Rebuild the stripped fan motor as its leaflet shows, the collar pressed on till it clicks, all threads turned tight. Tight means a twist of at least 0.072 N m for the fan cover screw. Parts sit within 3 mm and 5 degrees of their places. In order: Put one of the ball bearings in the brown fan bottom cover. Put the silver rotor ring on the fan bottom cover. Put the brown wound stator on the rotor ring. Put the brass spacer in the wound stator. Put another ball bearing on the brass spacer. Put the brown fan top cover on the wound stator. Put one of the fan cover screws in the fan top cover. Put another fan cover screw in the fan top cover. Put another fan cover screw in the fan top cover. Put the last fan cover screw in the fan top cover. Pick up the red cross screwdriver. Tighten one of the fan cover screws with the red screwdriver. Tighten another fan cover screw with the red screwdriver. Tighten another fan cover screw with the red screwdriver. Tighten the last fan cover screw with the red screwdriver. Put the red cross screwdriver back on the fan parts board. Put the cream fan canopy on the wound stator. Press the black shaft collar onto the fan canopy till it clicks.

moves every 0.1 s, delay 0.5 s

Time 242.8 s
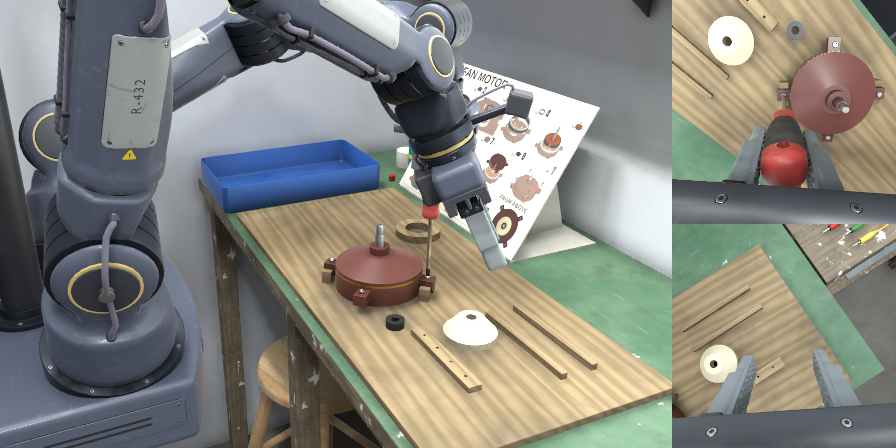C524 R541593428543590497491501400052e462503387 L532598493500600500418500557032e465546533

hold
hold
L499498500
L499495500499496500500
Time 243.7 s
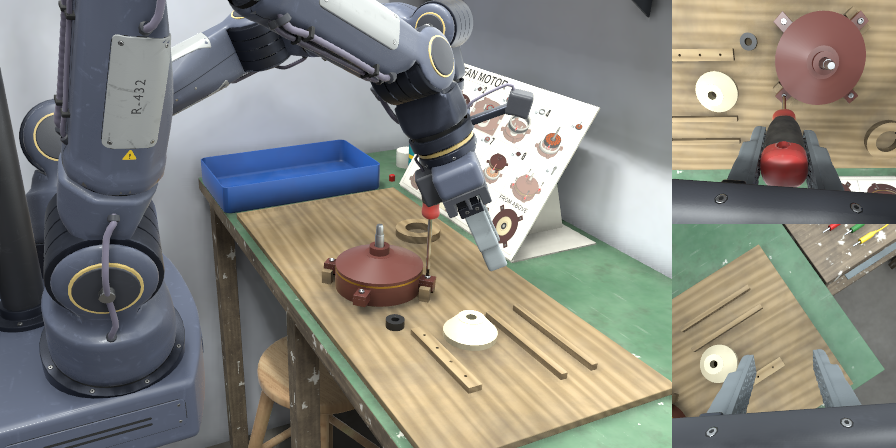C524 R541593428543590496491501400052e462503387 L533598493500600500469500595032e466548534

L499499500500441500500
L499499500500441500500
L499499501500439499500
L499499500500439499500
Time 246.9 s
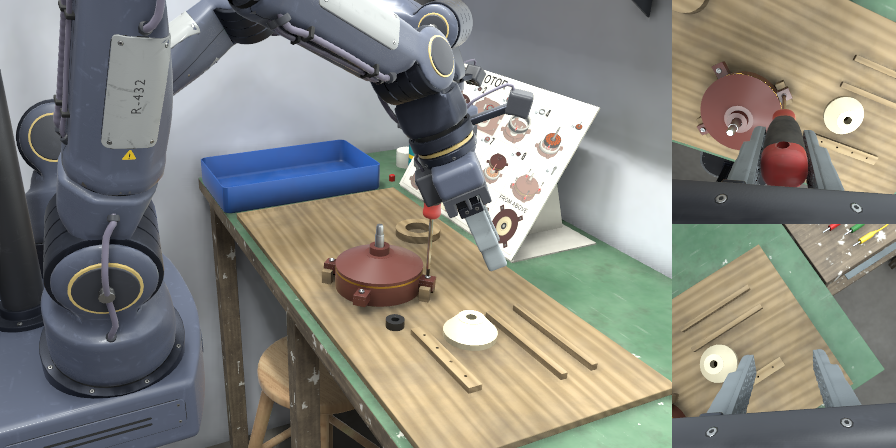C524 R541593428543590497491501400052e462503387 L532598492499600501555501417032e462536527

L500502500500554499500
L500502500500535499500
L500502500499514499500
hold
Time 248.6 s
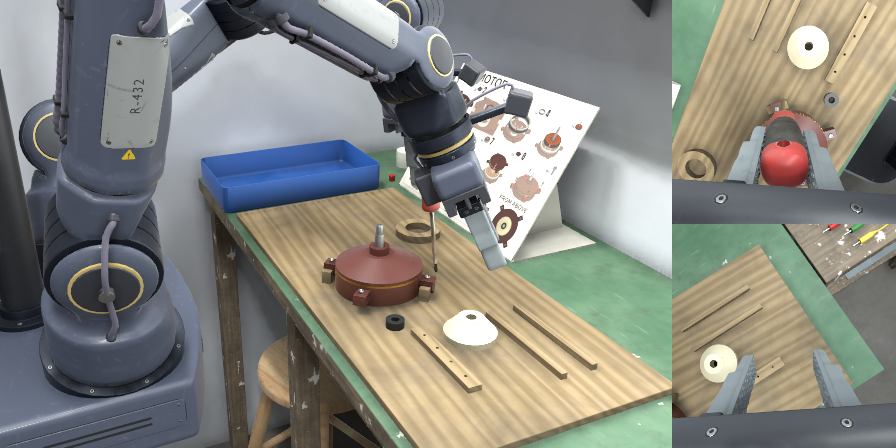C524 R541593428543590497491501400052e462503387 L529592486516599495430508429032e457535536

R494497511501503506500 L490503476488491486500
R488496521503505513500 L492505477488492486500
R482494533505508520500 L493507478488493487500
R478492539505511524500 L493507480489494489500
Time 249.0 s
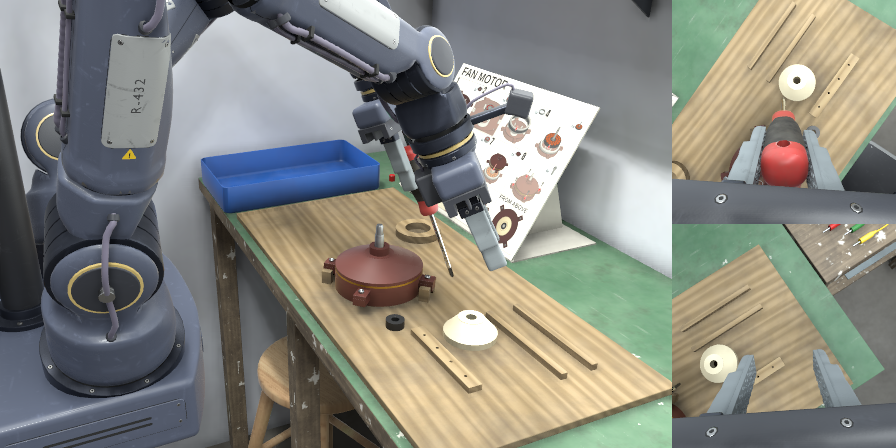C524 R541593428543590497491501400052e462503387 L525591477539591486444512418032e447527541

R476491542506511525500 L494507483490495490500
R477492540506510524500 L496506486492496492500
R482493531505508519500 L498503492495498495500
R487494521503505513500 L499500497
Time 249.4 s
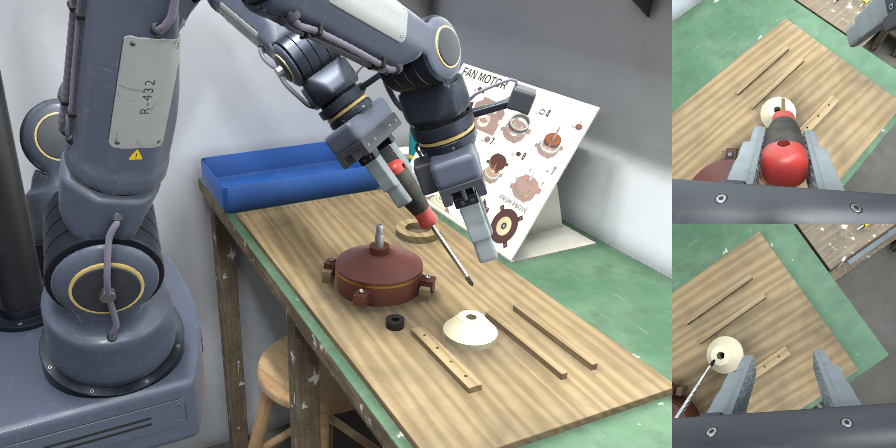C524 R539592433534594497486501401052e465503389 L522592467561576478457508410032e442520538

R493497510501503507500
R497499503
hold
R499499500
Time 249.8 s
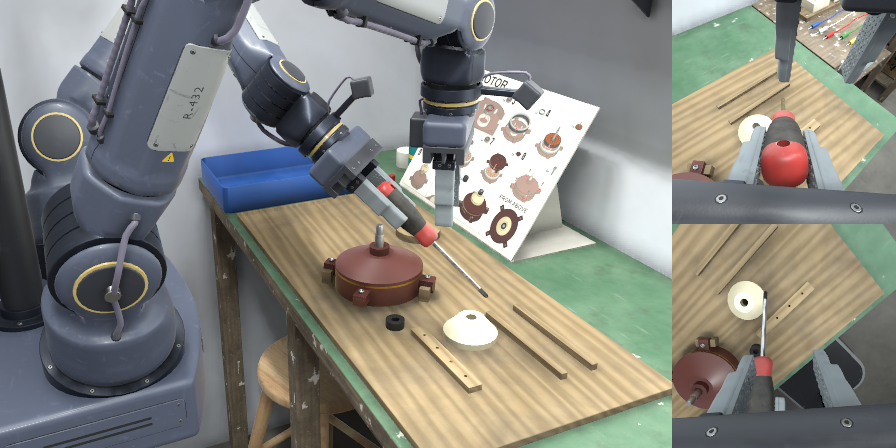C524 R529589450499600502470501404052e477507396 L520596459573563473465501406032e444520534

R499501500
R498508500
R496517501
R496523501
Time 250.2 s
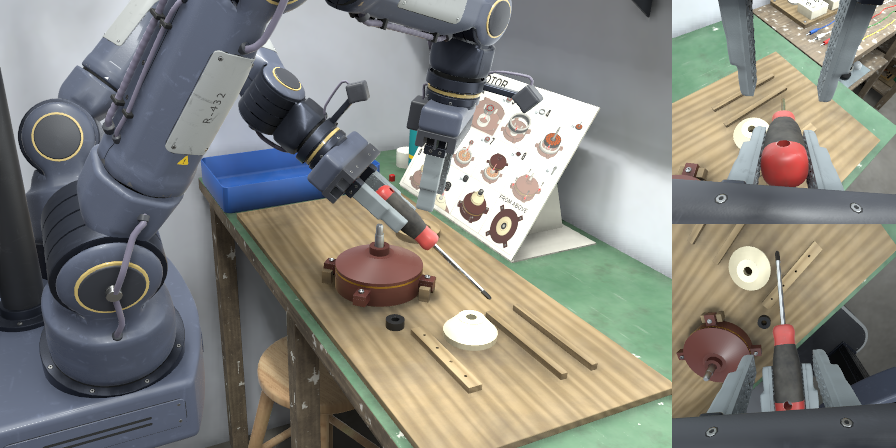C524 R526588456486599505465500406052e481509399 L520596458574561473465500406032e445521534

R496525501
R496521501e509506498
R496514501e508506496
hold
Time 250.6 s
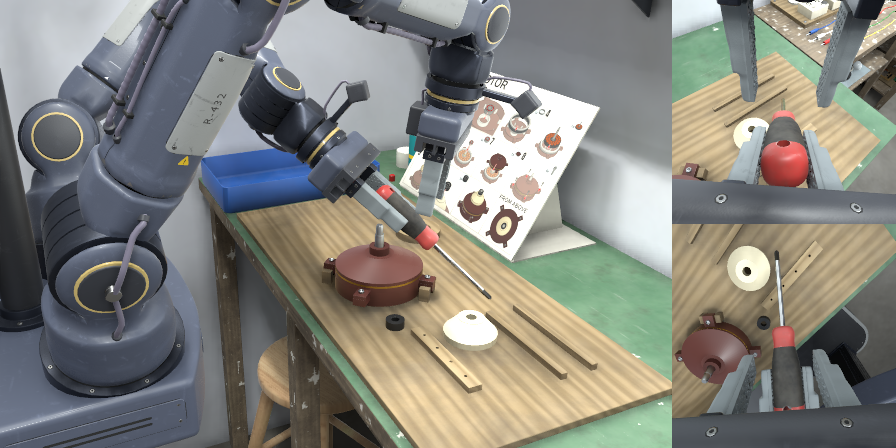C524 R526590456486599505465500406052e481509399 L520596458574561473465500406032e445521534

R499501501
hold
R499499500500500500460
R498499500500500500460
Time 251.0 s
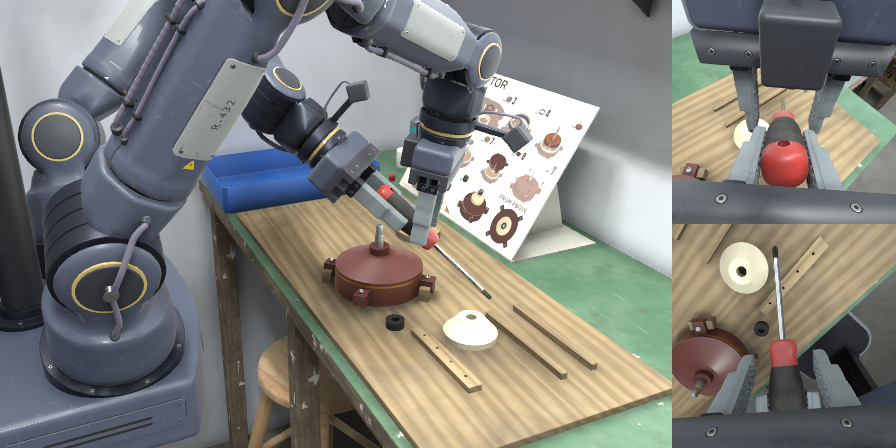C524 R524600456486599505465499406052e484511399 L520596458574561473465500406032e445521534

R498499500500500500460
hold
R499499500500500500461
hold
hold
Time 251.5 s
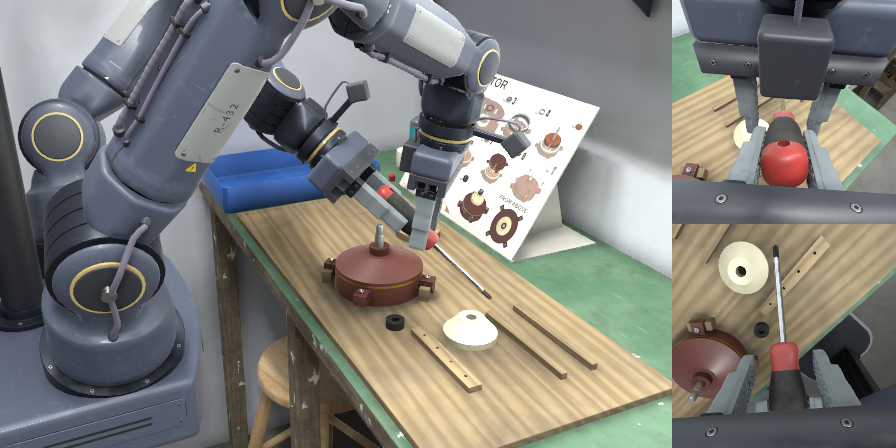C524 R524601456486599505465500406052e486512399 L520596458574561473465500406032e445521534

hold
hold
L498499500
hold
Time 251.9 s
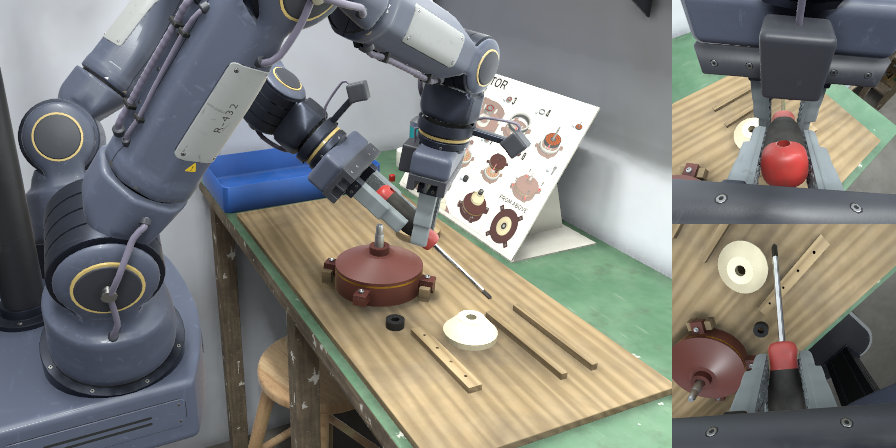C524 R524601456486599505465500406027e485512399 L520596458574561473465500406032e445521534

hold
hold
hold
L498499500500500500526
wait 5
L495496502
L487489505
L476481509500499500500
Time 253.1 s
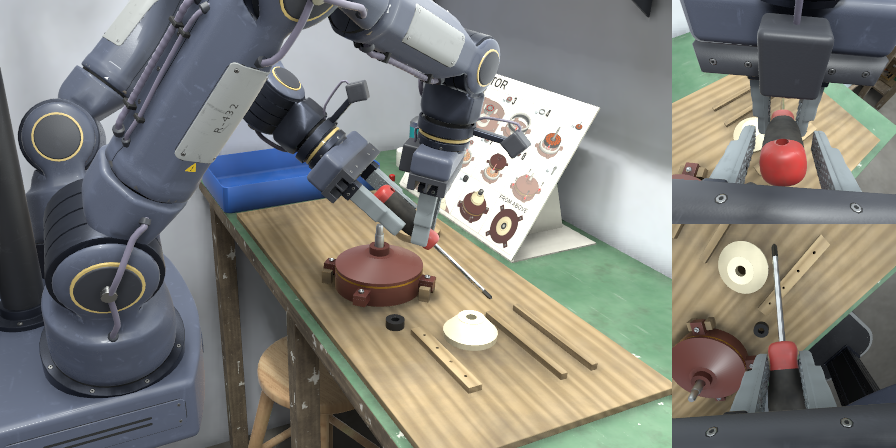C524 R524601456486599505465500406027e485512399 L519596458574562473465500406058e445521534

L466473514
L465478525500496502500
L472493540500491504500
R502504496500497497500 L478505551499488506500
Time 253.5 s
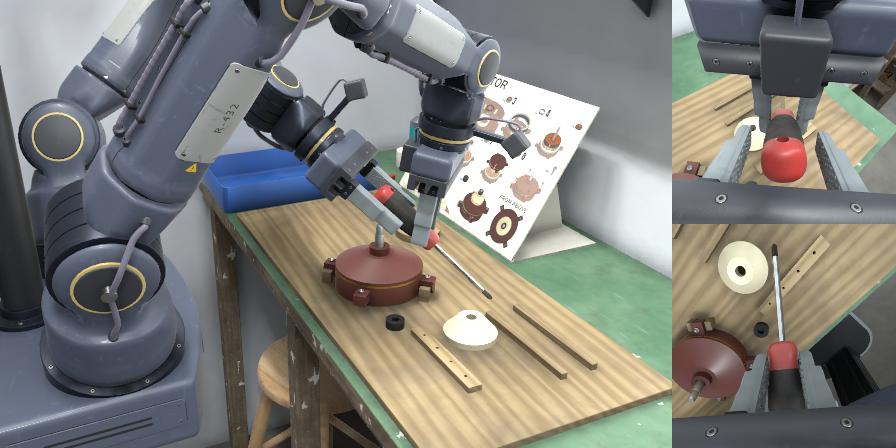C524 R524601456486599505465500406027e486512399 L518595459574562473465500406058e444520535

R505510488500493494500 L482510554499486507500
R509519478500489489500 L482512555499485507500
R514527469500484484500 L482511553500486507500
R517531464500480480500 L482511554500486507500
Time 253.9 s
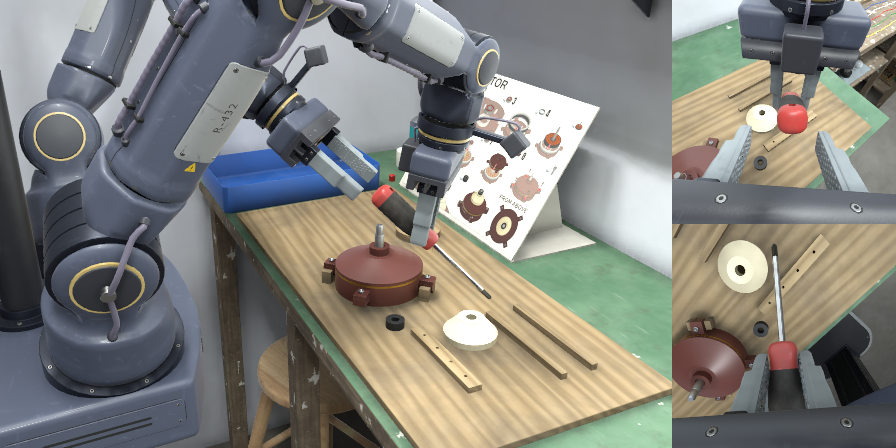C524 R524601456486599505465500406027e486512399 L505586467574563476470499405058e427511537

R518533462500479479500 L482512554499485507500
R518533462499479479500 L482512554499485507500
R519533461499478479500 L482512555500485508500
R514526471500482483500 L485509544500488506500
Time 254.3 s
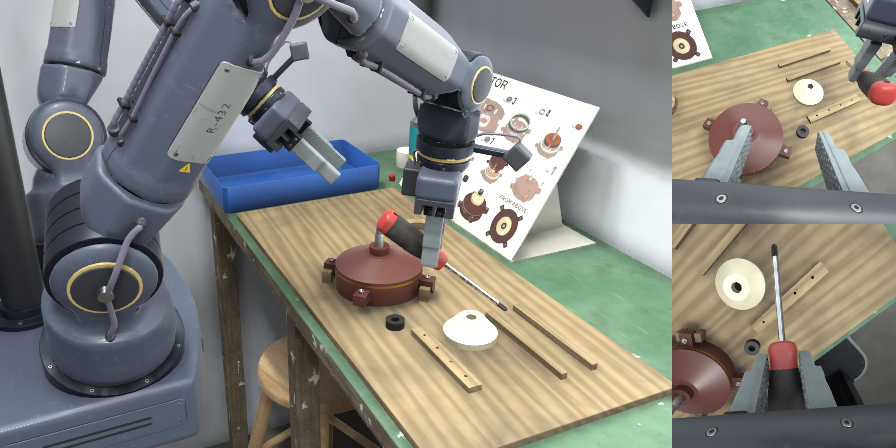C524 R528608450497600504478503403027e484511396 L497590491571570490490496401058e407505538

R507518483500489490500 L489506530500492504500
R503511492500495495500 L492503519500495503500
R503509493500497496500 L493502516500495502500
R502509493500496496500 L494503516500495502500
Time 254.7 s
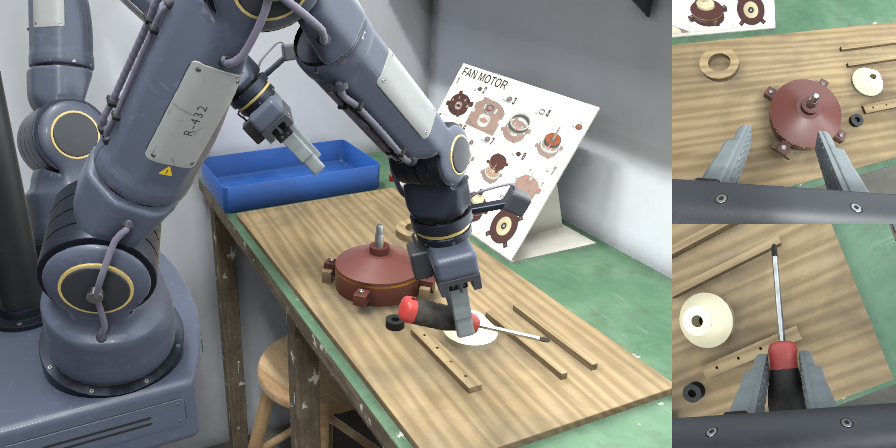C524 R536623433526596507511504401027e481511390 L489595514564577504513494401058e394503535

R502509493499496496500 L494503517500496502500
R502510493499497497500 L493503517500496502500
R500514496500497498500 L489505529500492504500
R500518497 L484508544500488506500
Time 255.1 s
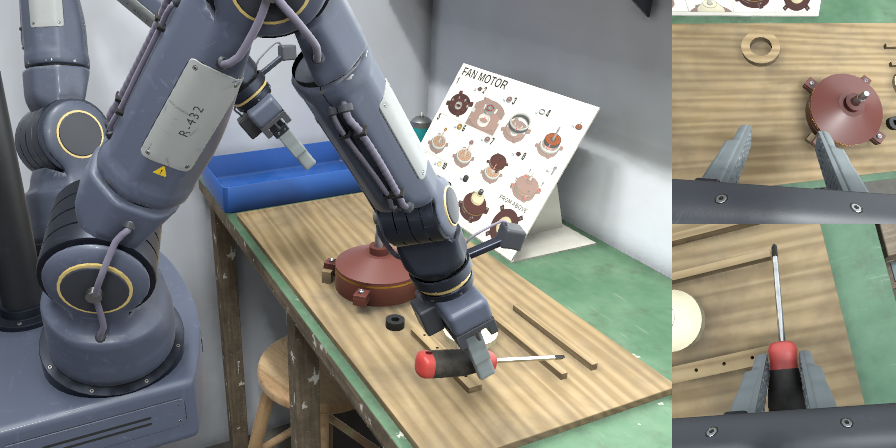C524 R540631426538592513527502404027e483512391 L485598527558580511524495403058e390503533

R500516499 L481511552500486507500
R500511501 L481512552500486506500
L484518543500488505500
R499501500 L489525528500492504500e512510522
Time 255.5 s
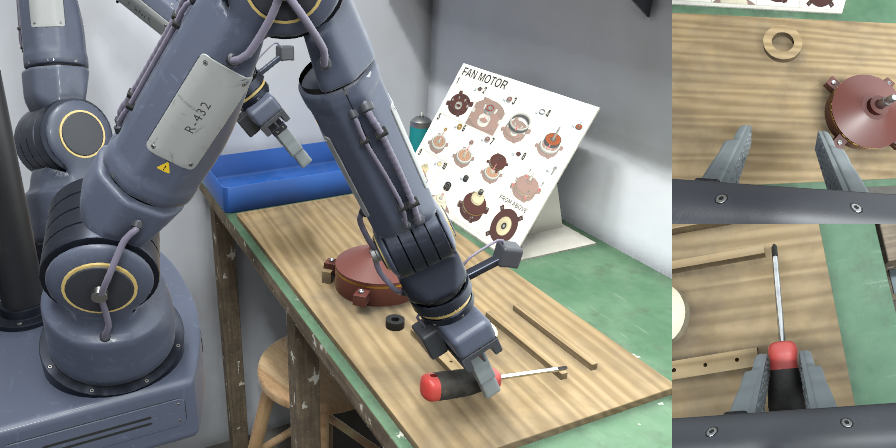C524 R541635424541590514532500405027e486513394 L482600534555582514531496405058e389502533

L494524514500496502500
L498520504
L500511499
hold
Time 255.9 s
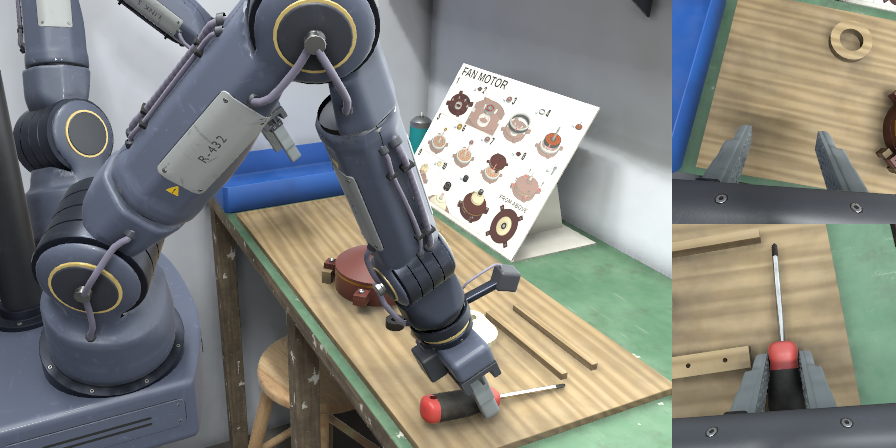C524 R541642423542590515533500406027e492520387 L474605556543587524550499414058e389503534

L499500499
hold
hold
R500501500500500500511
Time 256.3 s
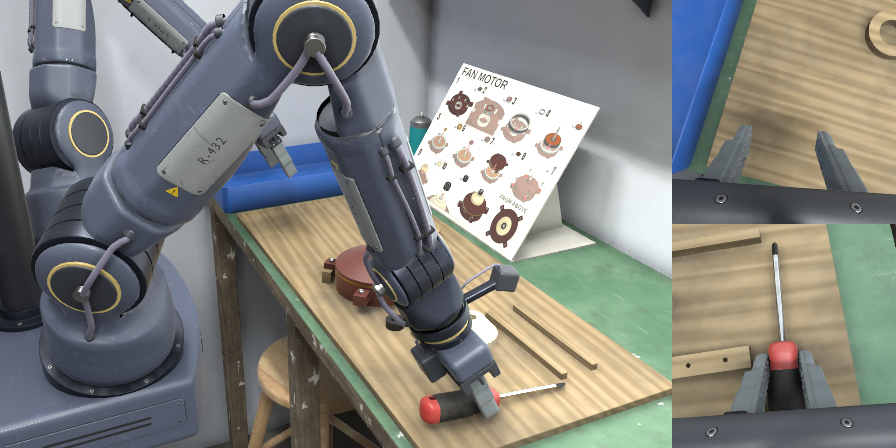C524 R541642423542589515533500406027e492520386 L472615561539588525555500416058e394507542

hold
hold
hold
R499499499
hold
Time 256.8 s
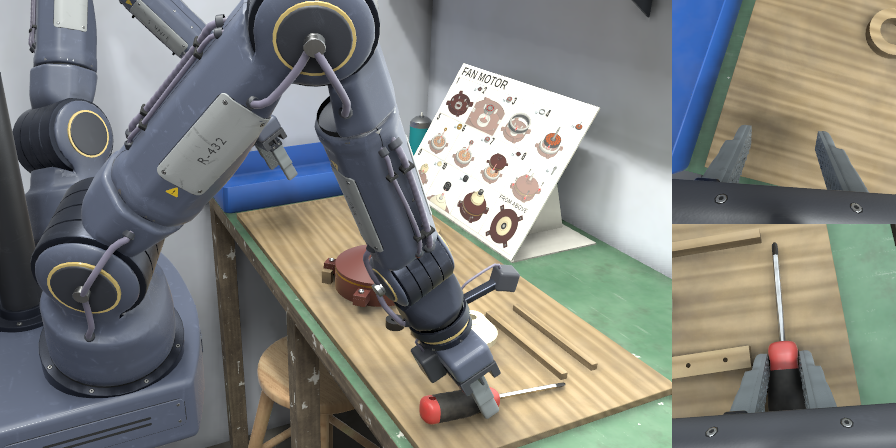C524 R541642423542589515533500406027e492520386 L472616561539588526554500416058e395507543

hold
hold
R499490500
R498481500500500500504
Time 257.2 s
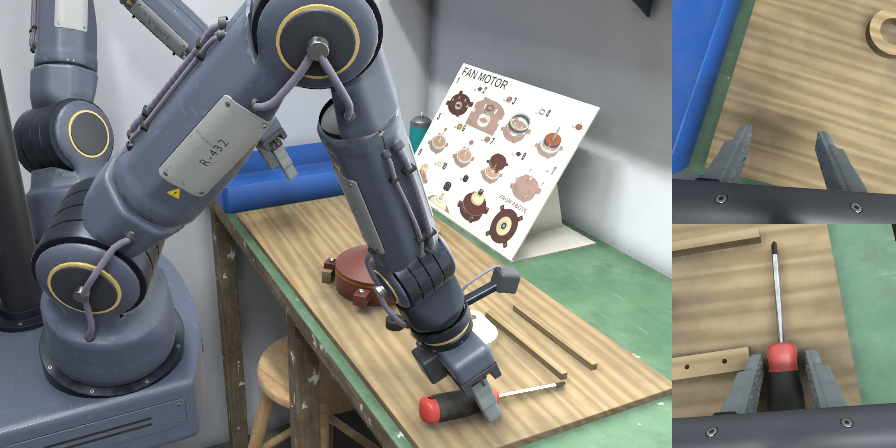C524 R541642423542590515533500406038e492521386 L472616561539588526554500416058e395507543

R498478503
R499481505e485481528
R501481506500500499500e485484525
R501480508500499499525e486488509
R500486521500498500500e494495506
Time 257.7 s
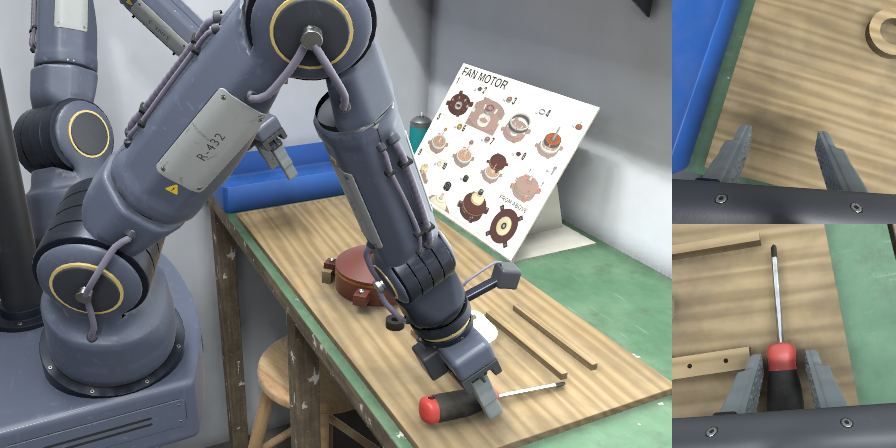C524 R541639423542590515533500406038e491519387 L472616561539588526555500416058e395507543

R500491537501497500534 L499499499
R501495548501496499500
R501497548500496498517
R501498548500495498500
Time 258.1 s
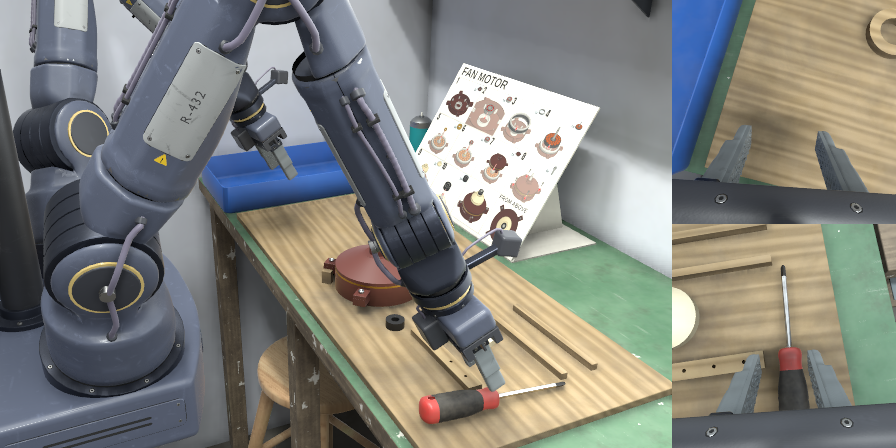C524 R541631426543589515533500406049e484511397 L472616561539588526555500416058e395507543

R501498547501495499500
R501501541501496499500
R501505530
R500509517
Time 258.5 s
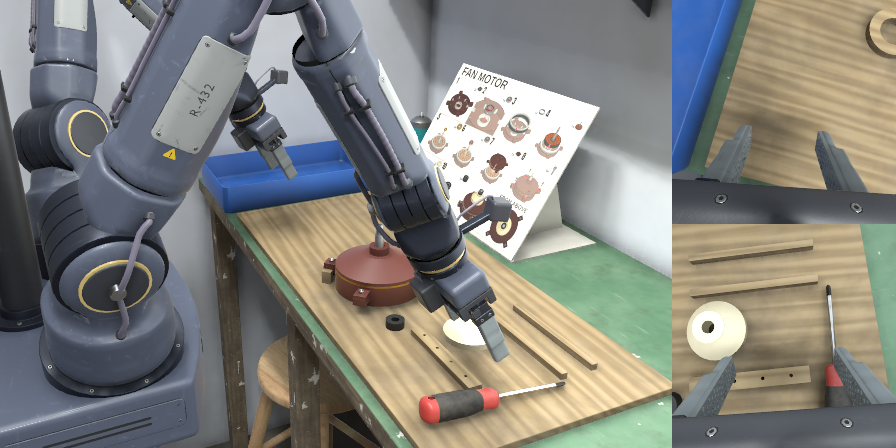C524 R542627442543589518538500407097e483510403 L472616561539588526555500416058e395507543

R500511506501499500500
R499508500
hold
hold
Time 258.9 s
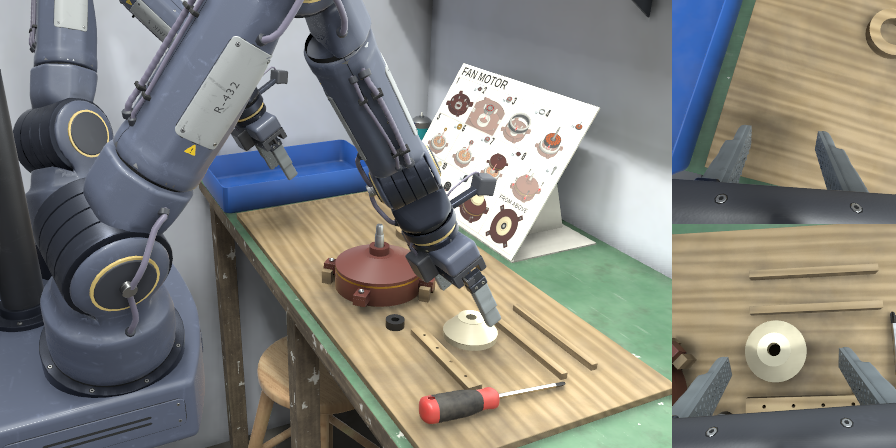C524 R542628461543588521543500410098e486512414 L472616561539588526554500416058e395507543

R500499499
hold
hold
hold
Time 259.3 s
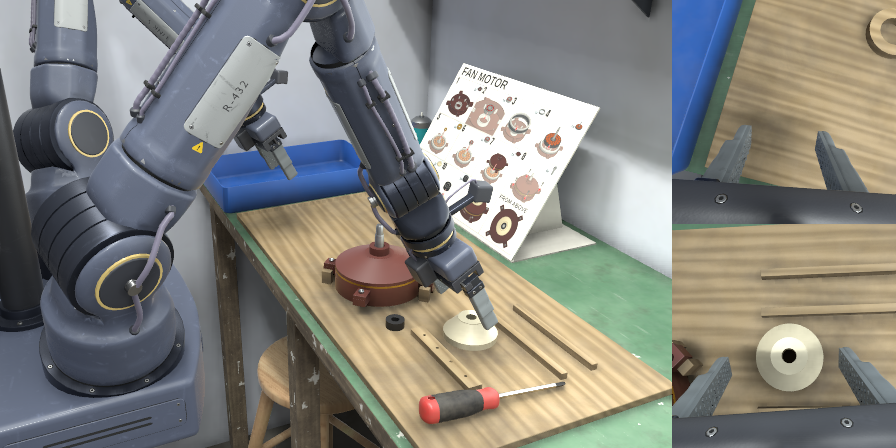C524 R542632464543588522544501410098e488514421 L472616561539588526554500416058e395507543

hold
R503508500
R506516500
R506518500e514514508
R505516500e517514498
R504514499
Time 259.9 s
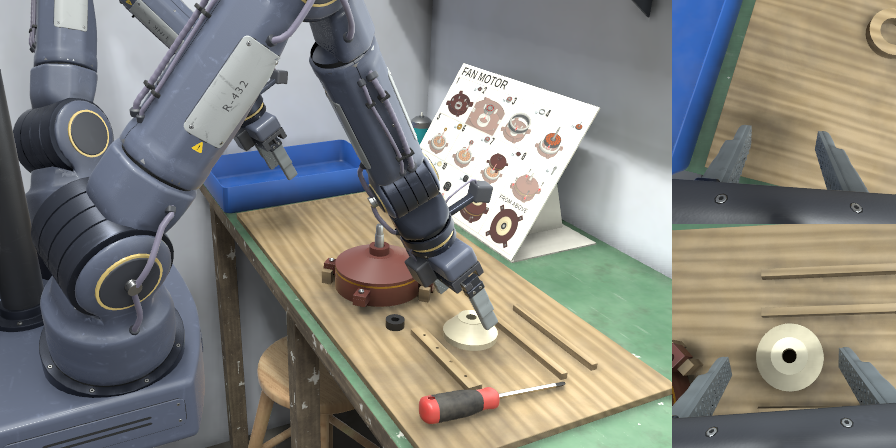C524 R542631464543588522544500410098e488514421 L472616561539588526554500416058e395507543

R501511500
R499506500
R499501499
hold
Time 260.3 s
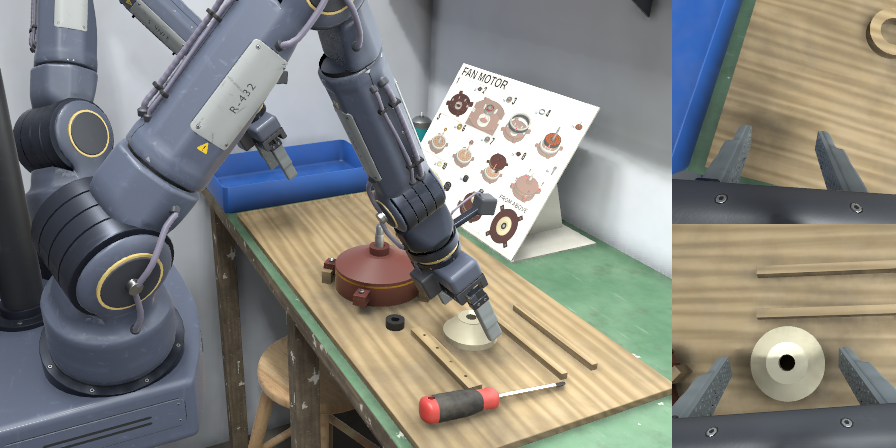C524 R545637464543588522545500410098e491517425 L472616561539588526554500416058e395507543

hold
hold
hold
hold
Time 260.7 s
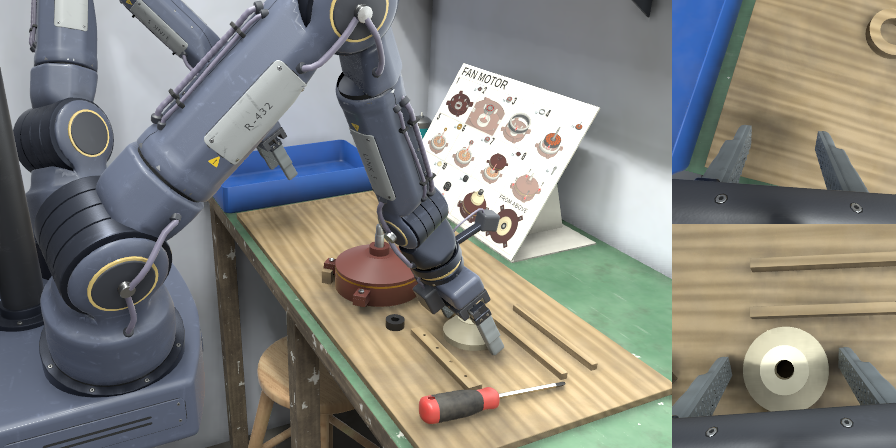C524 R546642465543588522544500410098e497522423 L472616561539588526555500416058e395507543

R500500499
hold
R499500499
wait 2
R499499499500500500460
R499499499500500500460
R499499499500500500460
hold
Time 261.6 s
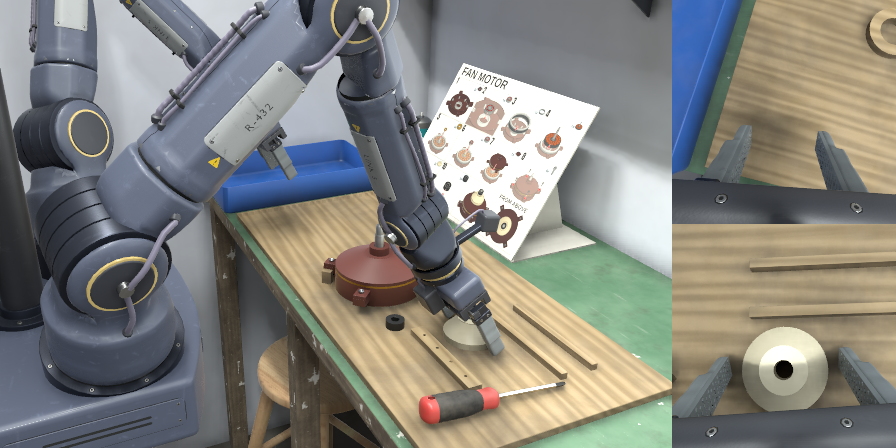C524 R546642464543588522544500410098e497522422 L472616561539588526554500416058e395507543

R500500500500500500460
R500500500500500500460
R499500500500500500490
R499500499500500500490
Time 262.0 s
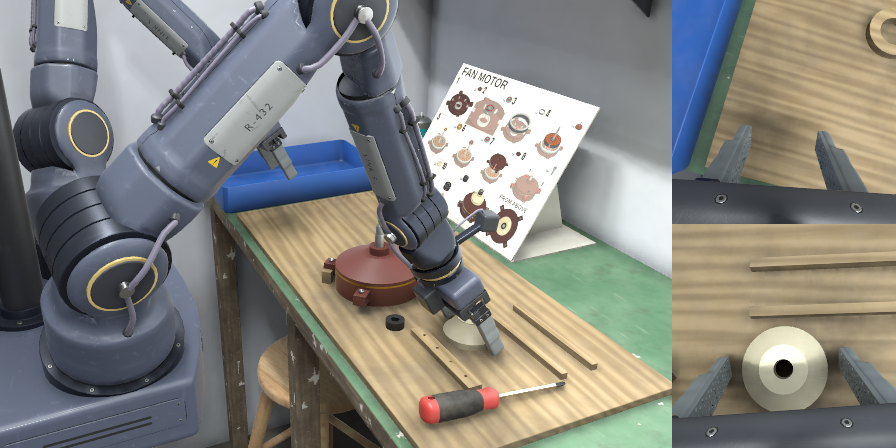C524 R546642464543588522544500410098e497522422 L472616561539588526554500416058e395507543

R499500499500500500490
hold
hold
hold
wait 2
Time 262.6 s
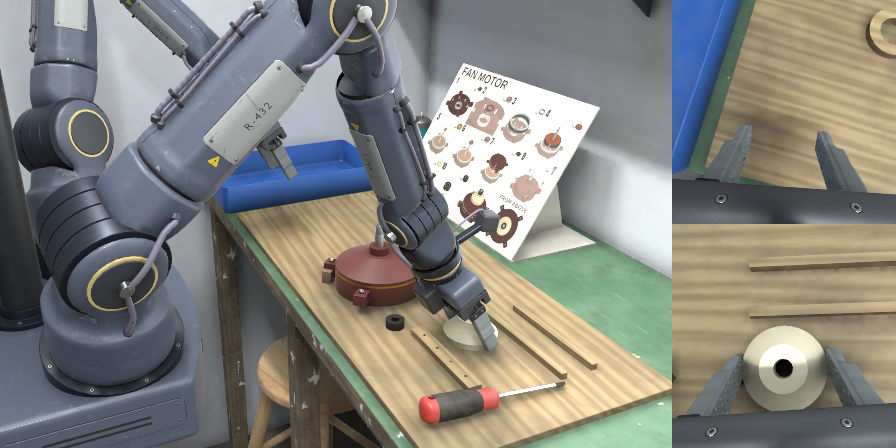C524 R546642464543588521544500410075e496522423 L472616561539588526554500416058e395507543

R499490499
R499479499e482485508
R499471501500500499500e483484492
R499469501e490487475
R497467502e492489468
R490464511500498500500e489488473
R481464521500496500500e485489483
R474471530500494500500e486491497
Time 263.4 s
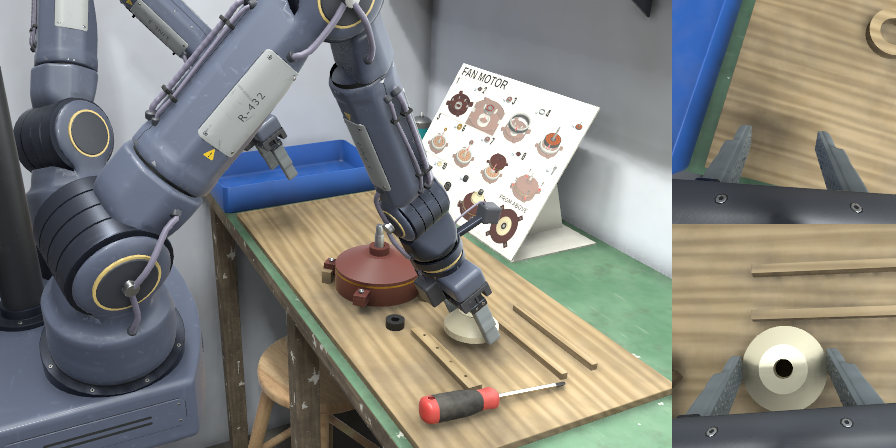C524 R546638464543588521544500410075e492518424 L472616561539588526555500416058e395507543

R469480536500493500500
R468486538500493500500
R468487538500493501500
R467486539500493501500
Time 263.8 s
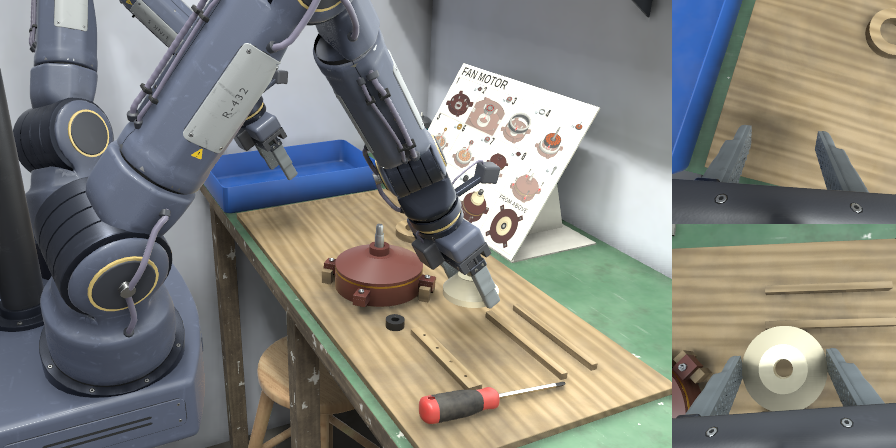C524 R544624466543588522545500411075e487512413 L472616561539588526554500416058e395507543

R468486537500493500500
R472491532501494500500
R478497525501495500500
R488505513
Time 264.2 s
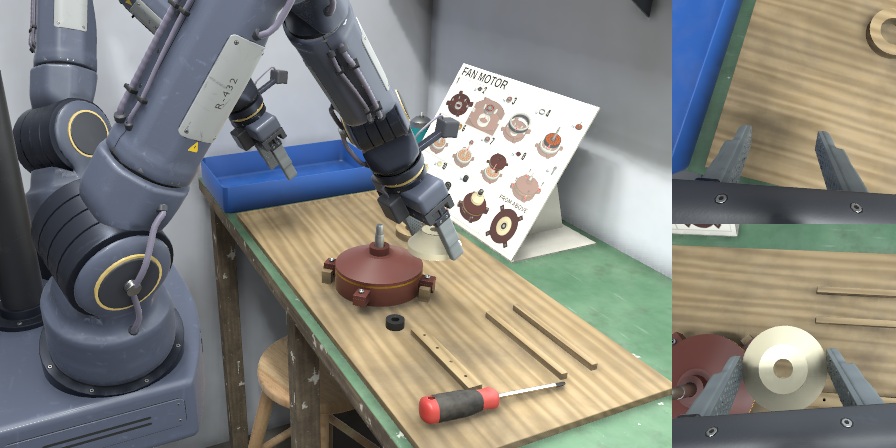C524 R531614481541588526553500415075e482509414 L472616561539588526554500416058e395507543

R495510504
R499508499
hold
hold
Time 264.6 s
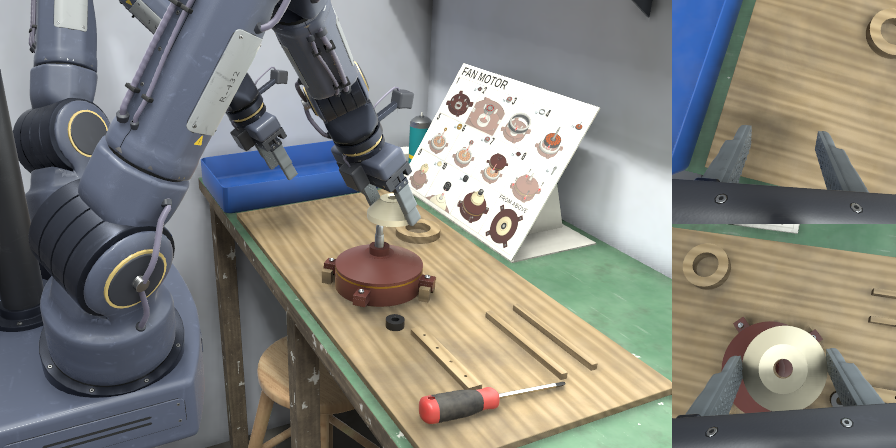C524 R518609497538588529562500421075e480508420 L472616561539588526555500416058e395507543

R499508499
R500517499
R500519499
R500517499
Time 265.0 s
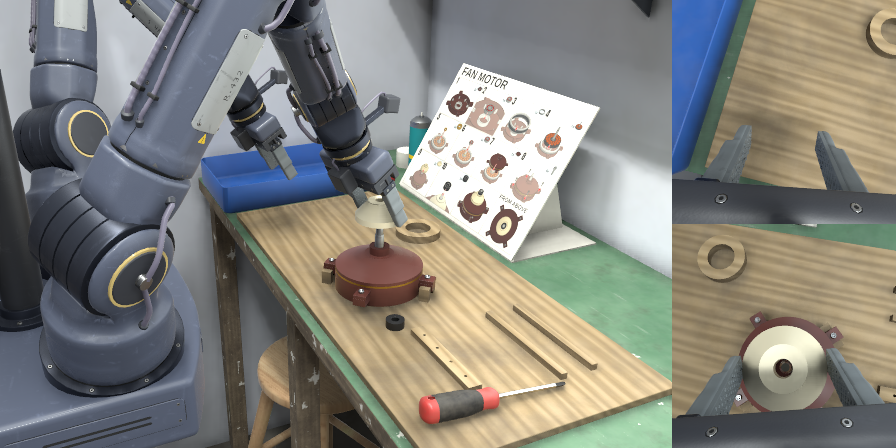C524 R515612501537588531563500423075e480509425 L472616561539588526554500416058e395507543

R499515498
R499512498
R499510499
R500509499
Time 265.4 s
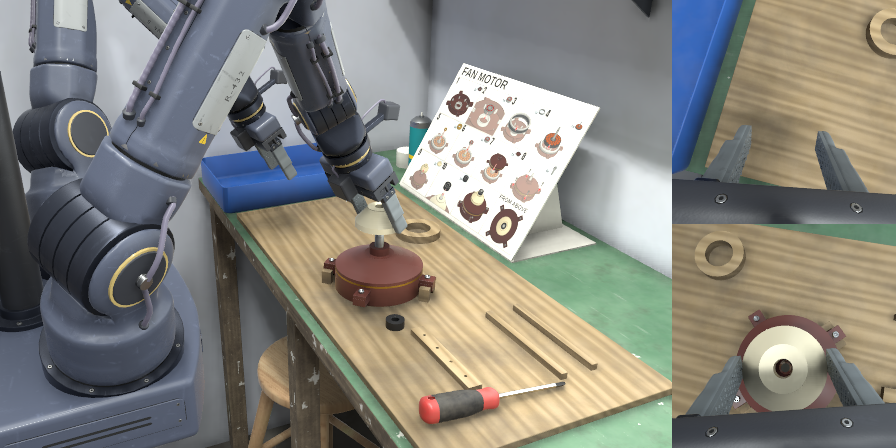C524 R515616501537588531563500423075e481510427 L472616561539588526554500416058e395507543

R500508499
R499507499
R499504499
hold
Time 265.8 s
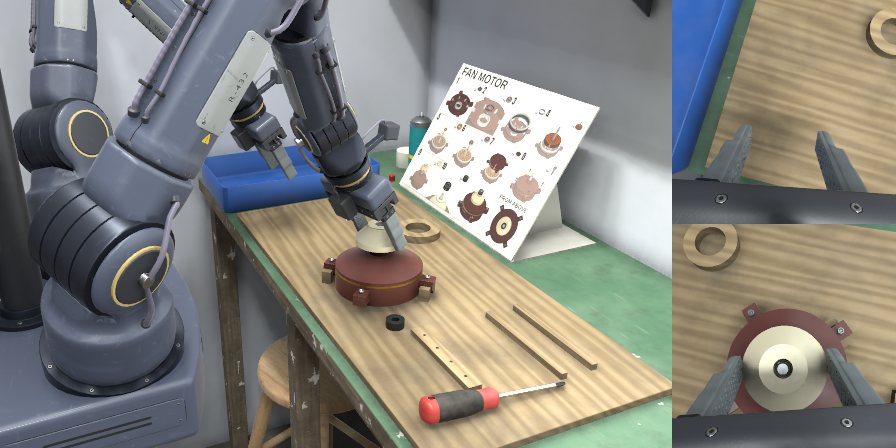C524 R515622501537588531564500423075e481512432 L472616561539588526554500416058e395507543

hold
hold
R500500499500500500516
hold
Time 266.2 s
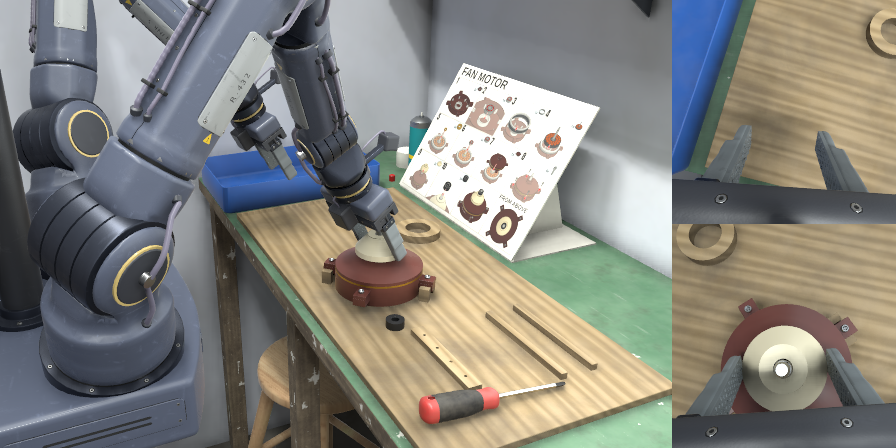C524 R515626501537588531563500423075e482513435 L472616561539588526554500416058e395507543

hold
hold
hold
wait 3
R499487499
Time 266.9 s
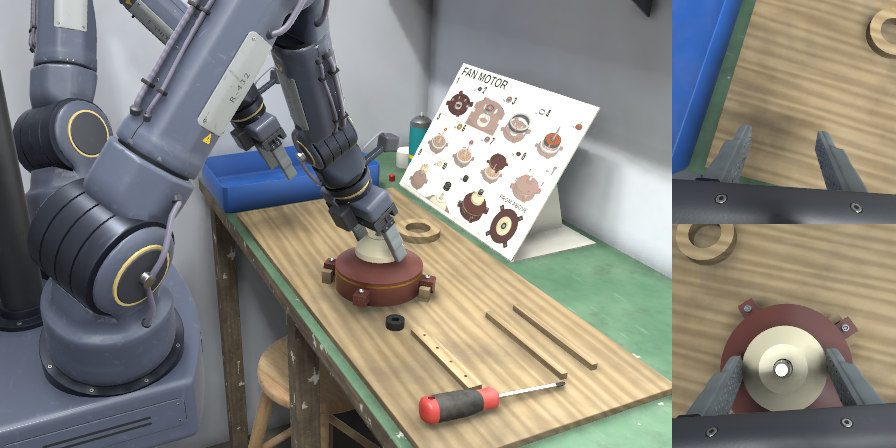C524 R515626501537588531564500423081e482513435 L472616561539588526554500416058e395507543

R499474499
R500462497500501500500
R500460492500503500480
R499481479500508501500
R499507466499513501460
